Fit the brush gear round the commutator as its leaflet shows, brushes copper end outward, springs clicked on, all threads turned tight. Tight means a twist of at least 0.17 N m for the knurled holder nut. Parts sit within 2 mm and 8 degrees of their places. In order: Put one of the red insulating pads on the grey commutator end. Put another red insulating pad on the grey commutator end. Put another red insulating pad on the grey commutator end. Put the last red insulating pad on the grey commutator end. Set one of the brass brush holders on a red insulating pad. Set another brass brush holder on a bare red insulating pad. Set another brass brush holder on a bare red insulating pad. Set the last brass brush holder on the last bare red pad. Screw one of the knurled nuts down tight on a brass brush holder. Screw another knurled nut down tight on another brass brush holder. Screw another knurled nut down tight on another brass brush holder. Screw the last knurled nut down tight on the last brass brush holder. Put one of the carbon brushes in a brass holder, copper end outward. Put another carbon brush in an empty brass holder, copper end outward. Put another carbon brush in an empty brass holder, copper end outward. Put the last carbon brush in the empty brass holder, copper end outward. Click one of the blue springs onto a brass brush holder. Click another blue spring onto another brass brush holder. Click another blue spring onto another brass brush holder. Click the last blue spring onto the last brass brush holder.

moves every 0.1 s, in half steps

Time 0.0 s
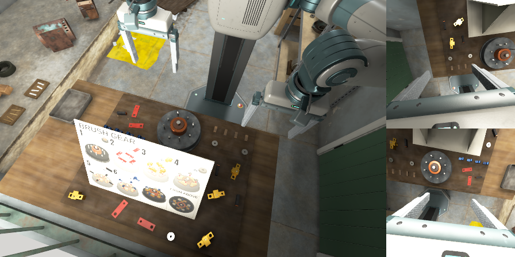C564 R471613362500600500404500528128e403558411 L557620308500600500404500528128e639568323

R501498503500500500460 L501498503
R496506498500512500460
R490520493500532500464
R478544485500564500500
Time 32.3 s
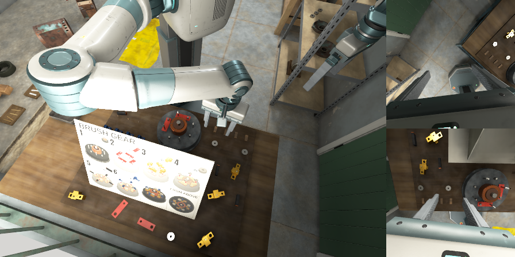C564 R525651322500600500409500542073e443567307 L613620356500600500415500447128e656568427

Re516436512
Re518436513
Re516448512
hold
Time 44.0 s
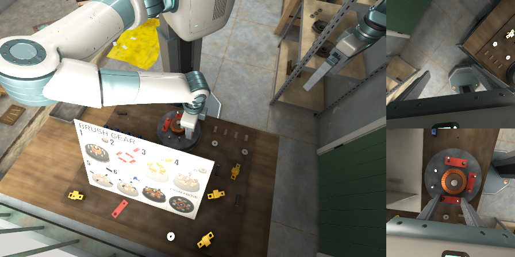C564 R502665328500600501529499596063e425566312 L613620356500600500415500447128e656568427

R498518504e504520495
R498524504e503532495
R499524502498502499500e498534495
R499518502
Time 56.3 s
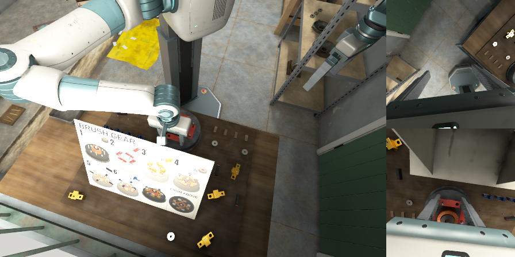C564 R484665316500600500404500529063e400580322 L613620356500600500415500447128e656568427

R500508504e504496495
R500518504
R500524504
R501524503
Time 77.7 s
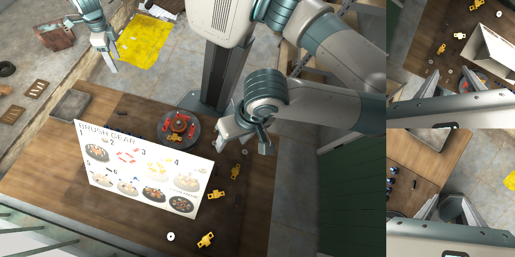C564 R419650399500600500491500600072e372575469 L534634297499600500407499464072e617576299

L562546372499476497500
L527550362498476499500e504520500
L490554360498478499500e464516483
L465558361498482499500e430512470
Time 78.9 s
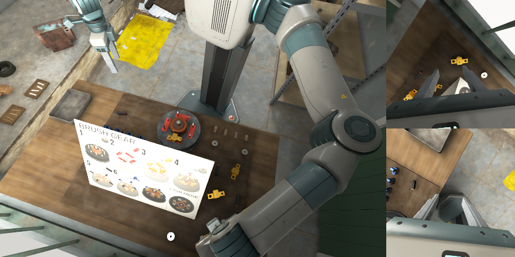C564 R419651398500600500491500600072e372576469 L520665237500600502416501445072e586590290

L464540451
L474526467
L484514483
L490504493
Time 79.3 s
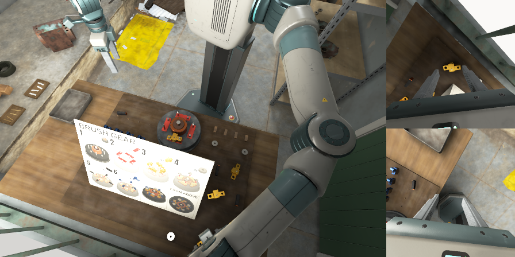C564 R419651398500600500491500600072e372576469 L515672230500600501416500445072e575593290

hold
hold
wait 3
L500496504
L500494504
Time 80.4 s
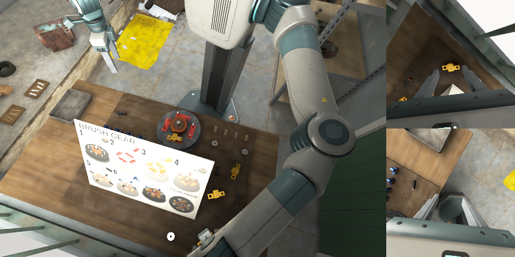C564 R419651399500600500491500600072e372576469 L514671230500600500416500446072e575593290

L501532503
L500548504
L501552503
L499544502
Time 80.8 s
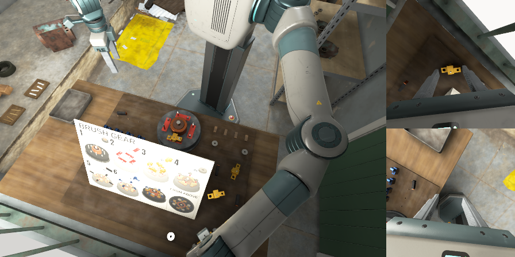C564 R419651398500600500491500600072e372576469 L514678230500600500416500446072e574597290

L501532503
L501518503
hold
hold
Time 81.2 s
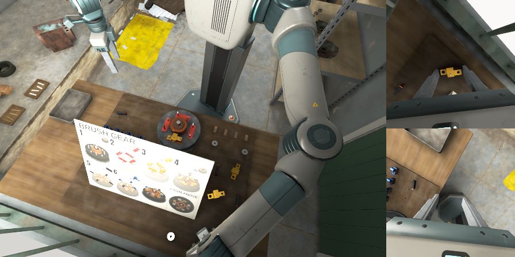C564 R419651399500600500491500600072e372576469 L514682230500600500416500446072e573599291

hold
hold
hold
L504498502
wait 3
L501498503500500500460
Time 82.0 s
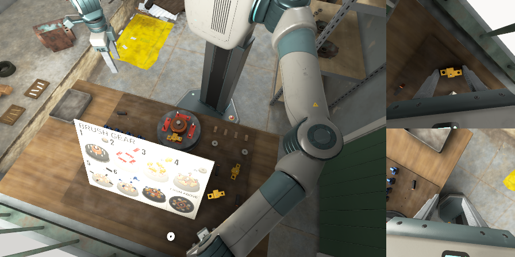C564 R419651398500600500491500600072e372576469 L514683230500600500416500446072e573599291

L501498503500500500460
L503498504500500500460
L501498503500500500490
L501494503500500500490
L501476503500500500490
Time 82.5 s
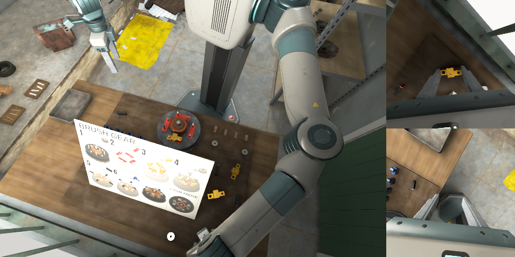C564 R419651398500600500491500600072e372576469 L514683230500600500416500445062e573599291

L505454509500498500500
L518426531500490500500
L535408561500482500500
L549400591502476501500
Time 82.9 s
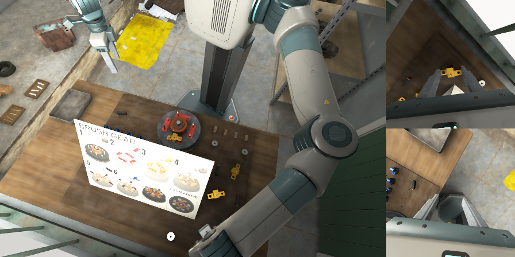C564 R418651398500600500491500600072e372576469 L516673234500600499419500442062e581594290

L557398608502470501500
L559402620502466501500
L559406626502464501500
L558412633503462499500
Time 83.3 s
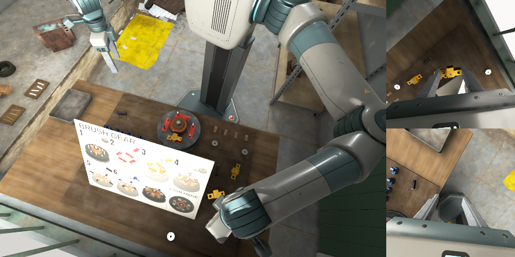C564 R419651399500600500491500600072e372576469 L526657253500600499431499428062e602586293

L553418637504462500500e589468528
L545430644504460500500e572468526
L535440653504458500500
L517456657503458499500
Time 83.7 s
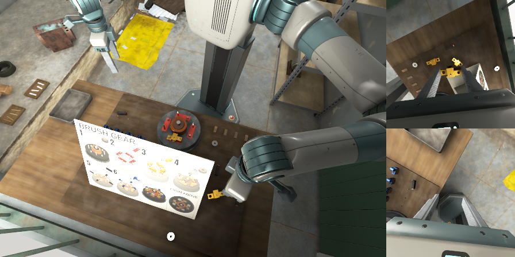C564 R419651398500600500491500600072e372576469 L533646272499600499446499416062e616581298

L495470660503460499500
L466488657503466499500
L439502648503472499500
L412516635503478499500e393490464
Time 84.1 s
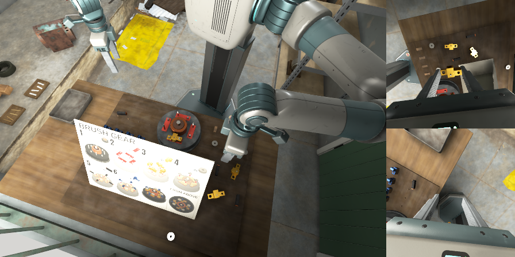C564 R419650399500600500491500600072e372576469 L531642298500600499466499406062e614580297

L393524624503484499500
L378528610502490501500
L370530599
L363530589
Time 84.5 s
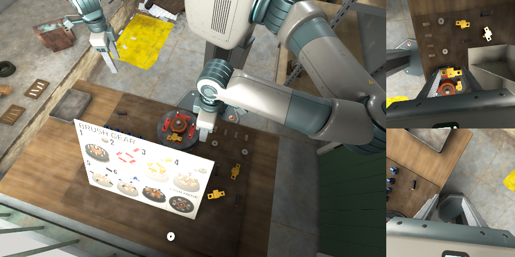C564 R418651398500600500491500600072e372576469 L510646319501600499475500403062e590579291

L360528578501502503500e325510495
L362526569501504503500
L371524560501506503500
L392528548501506503500
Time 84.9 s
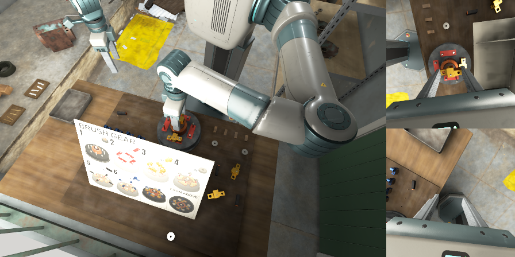C564 R418651399500600500491500600072e372576469 L490651330500600500474500404062e562581291

L415530537499506502500
L447532521
L474530512
L494520504
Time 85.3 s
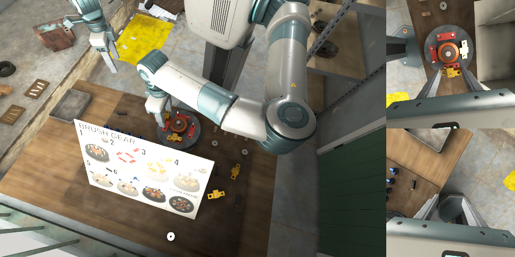C564 R418651399500600500491500600072e372576469 L476656336500600500471500404062e549585293

L502510501
hold
hold
L502498501
hold
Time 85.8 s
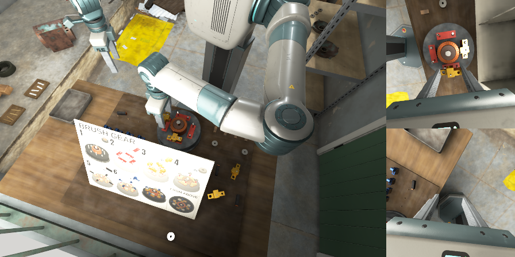C564 R418651399500600500491500600072e372576469 L476658336500600500471500404062e549586293

hold
hold
L503498499
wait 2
L504500500
L504502500
L503506499
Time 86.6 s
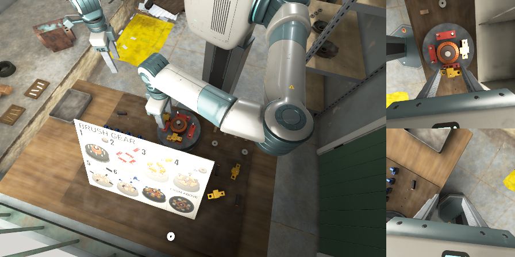C564 R418651399500600500491500600072e372576469 L476659336500600500471500404062e549586293

L503510499
L502514501
L504518502
L504518502
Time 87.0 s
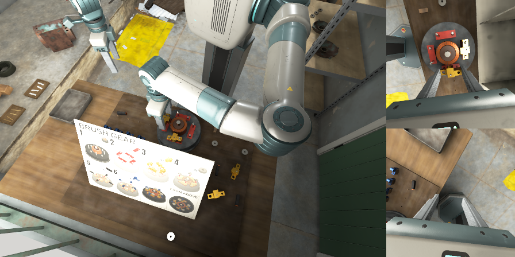C564 R418651399500600500491500600072e372576469 L476662336500600500471500404062e549588293

L503516499
L503512499
L503510499
L504506502
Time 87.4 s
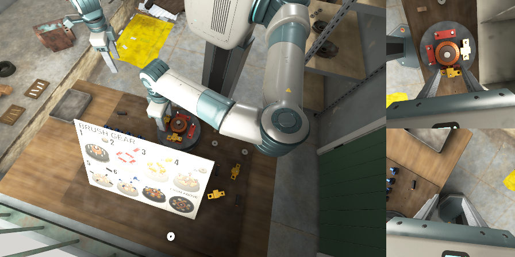C564 R418651399500600500491500600072e372576469 L476663336500600500471499404062e549589293

hold
hold
L504502502
L504500502
L502500501
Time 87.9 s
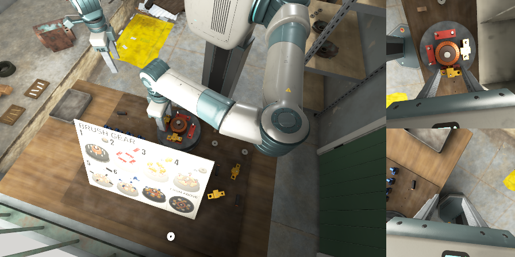C564 R418651399500600500491500600072e372576469 L476663336499600499471499404062e549589293

hold
L504500502
L504500500
hold
L503500499
L504502502
L503502504
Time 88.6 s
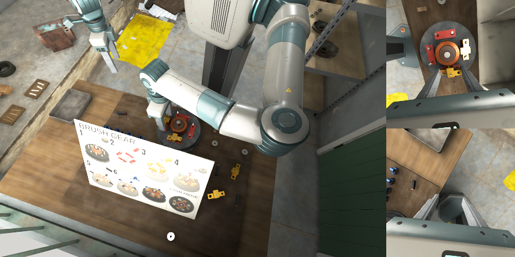C564 R418651399500600500491500600072e372576469 L476663336500600500470500404062e549589293

L504504502
L504506502
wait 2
L504500502
L504494502
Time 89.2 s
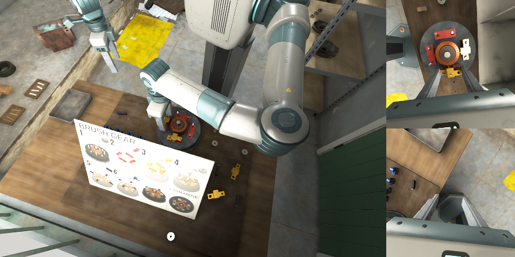C564 R418651399500600500491500600072e372576469 L476663336499600499471499404062e549589293

L504492502
hold
L502494501
L502500501
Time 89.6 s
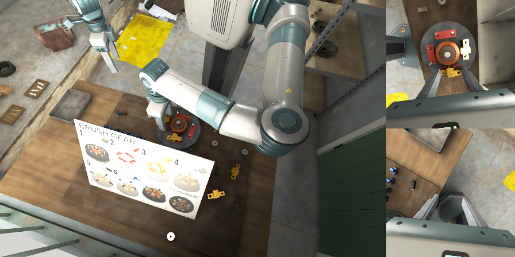C564 R418651399500600500491500600072e372576469 L476663336500600500471500404062e549589293

L502506501
L502510501
hold
hold
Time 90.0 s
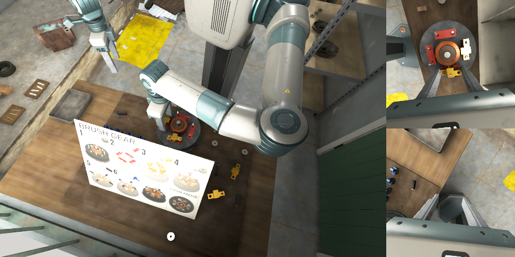C564 R418651399500600500491500600072e372576469 L475664336500600500471500404062e549590293

hold
L504498502
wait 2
L503504499
L503512499
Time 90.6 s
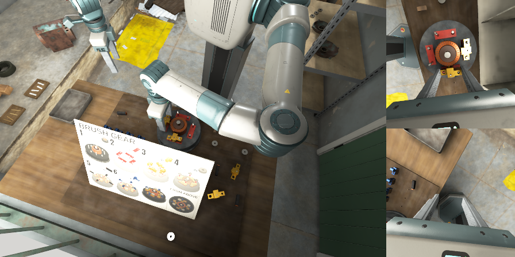C564 R418651399500600500491500600072e372576469 L476665336500600500471500404062e549590293

L503518499
L502520501
L502516501
L502512501
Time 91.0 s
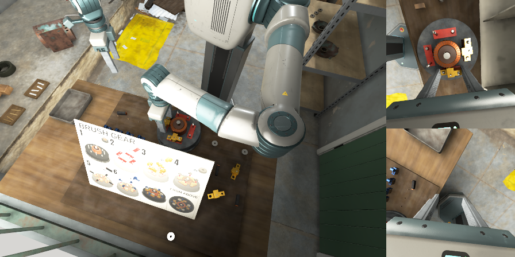C564 R418651399500600500491500600072e372576469 L475668336500600500471500404062e549592293

L504506502500502500500
hold
hold
L503500499500500500500
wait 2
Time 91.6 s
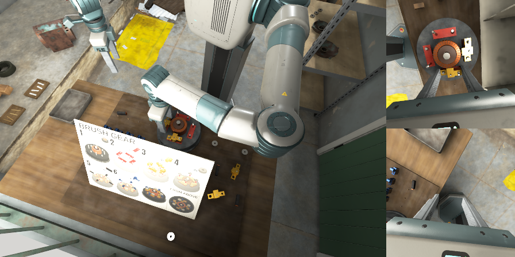C564 R418651399500600500491500600072e372576469 L475669336500600500470500405062e549593294

L502500501500500500510
hold
hold
hold
L504488502
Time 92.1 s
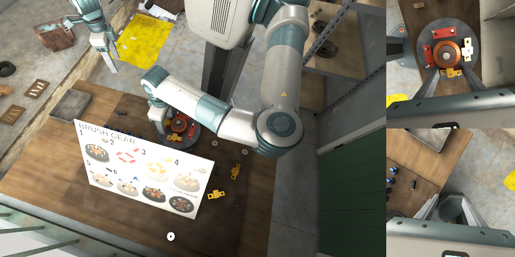C564 R418651399500600500491500600072e372576469 L475669336500600500470500405072e549593294

L504468502
L504446500
L502426501
L521422493502506501500
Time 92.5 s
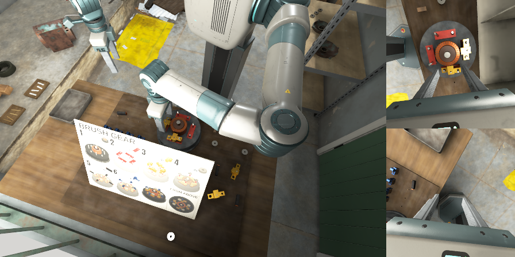C564 R418651399500600500491500600072e372576469 L476664336500600500470500405072e549589293

L559434480505518504500
L598454463505528507500
L632476453509534509500
L646490447509536509500e694506490
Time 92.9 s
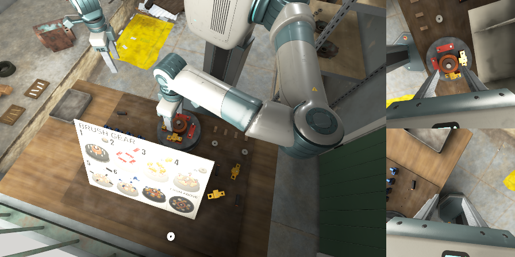C564 R418651399500600500491500600072e372576469 L488653331497600503458501409072e566585290

L651502445509534509500e700508506
L651510442509532509500
L650518439510528507500
L645526430510528507500
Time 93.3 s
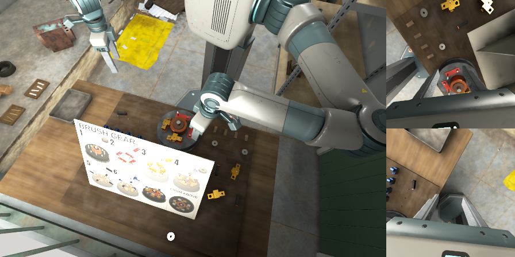C564 R419651399500600500491500600072e372576469 L513655321492599509441503419072e601587293

L635532419512528508500
L618540404513532506500
L597546387513538506500
L562550372513546506500e529514514
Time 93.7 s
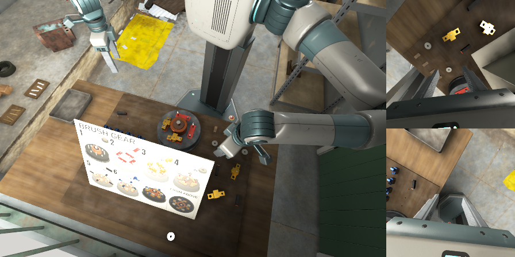C564 R419650399500600500491500600072e372576469 L534661306490598518427505431072e625591302

L524550360514552509500e475514488
L488542361513556511500
L460534367510556512500
L446526387505552512500
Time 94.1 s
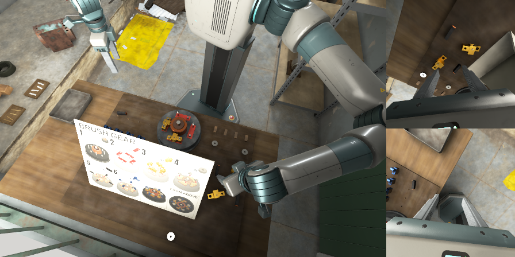C564 R419651398500600500491500600072e372576469 L536668285491595529412506453072e618594299

L443518408504544511500
L448510433503536508500
L459506451501526507500
L472502471500516504500
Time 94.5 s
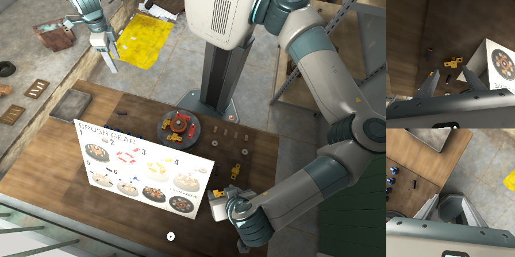C564 R419651398500600500491500600072e372576469 L528671269493593535403501477072e602597294

hold
hold
hold
hold
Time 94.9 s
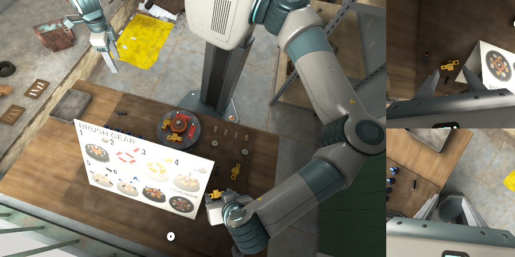C564 R419651399500600500491500600072e372576469 L525672267493593535402500481072e599598293

hold
hold
L496498503
hold
hold
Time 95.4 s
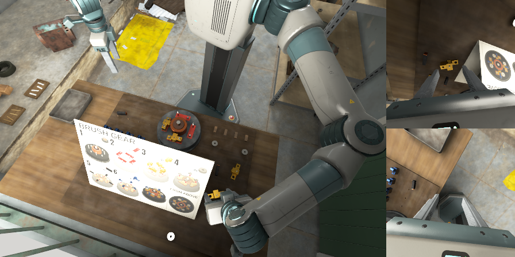C564 R419651398500600500491500600072e372576469 L525672267493593535402500481072e598598293

hold
hold
Re500492496 L503512504e491498500
L505528504
L505542504
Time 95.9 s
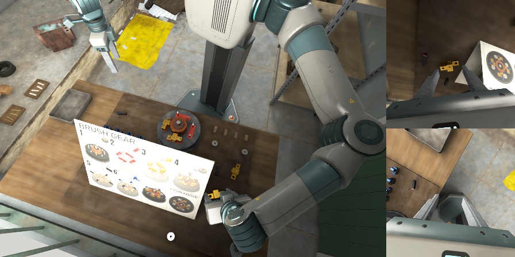C564 R419650398500600500491500600072e372575469 L525673267493593535402500481072e598597293

L503546504
L501538503
L502526501
L502514501
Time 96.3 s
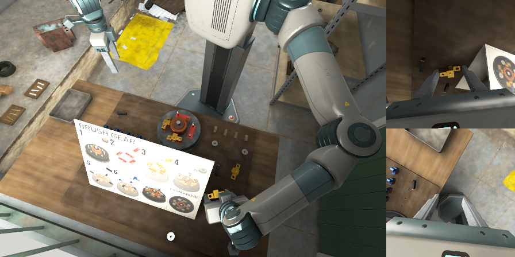C564 R419651398500600500491500600072e372575469 L525681267493593535402500481072e597600293

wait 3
L501498503
hold
hold
L503498504
hold
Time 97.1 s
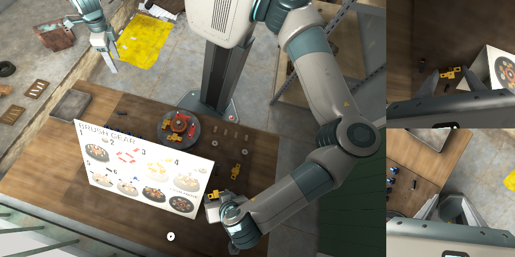C564 R419651398500600500491500600072e372575469 L525682267493593535402500481072e597601293

hold
hold
L501498503498500499460
L501498503498500499460
L501498503500500500460
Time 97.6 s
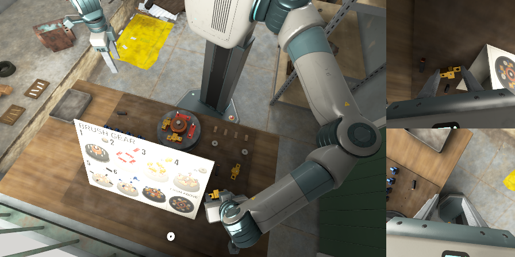C564 R419651398500600500491500600072e372575469 L526682267494594534402500481062e598601293

L502498501500500500490
L502494501500500500490
L501478503500500500490
L503458508500496500500
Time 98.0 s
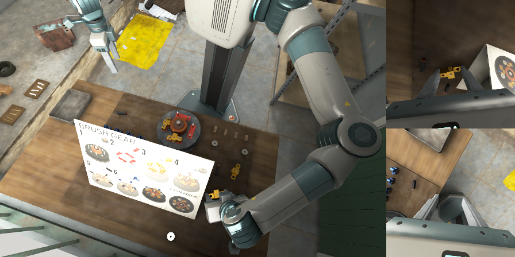C564 R419651398500600500491500600072e372575469 L526680267494594535402500481062e598601293

L516436532499476502500
L531422564499454502500
L542416596497434505500
L540416619497424505500
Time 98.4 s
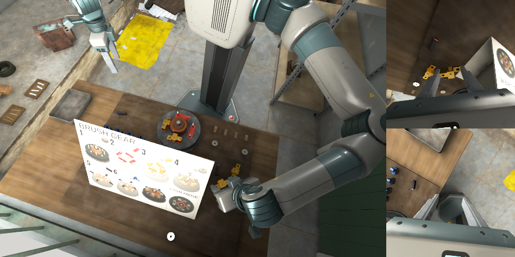C564 R419651398500600500491500600072e372575469 L530668277484594529410498456062e612595297

L521424635497422507500
L497432643497424507500
L466442643499432506500e557476530
L441452640502438505500e509480504
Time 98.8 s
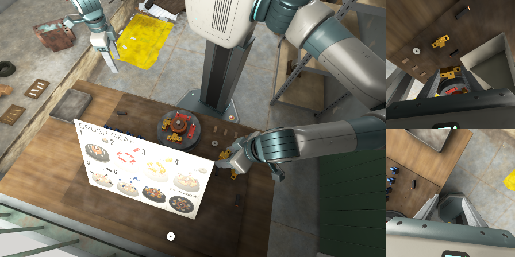C564 R419650399500600500491500600072e372575469 L529658300471594516437493423062e632591306

L416464632505446503500
L398472622506452501500
L393480606509460500500
L396486590509468500500
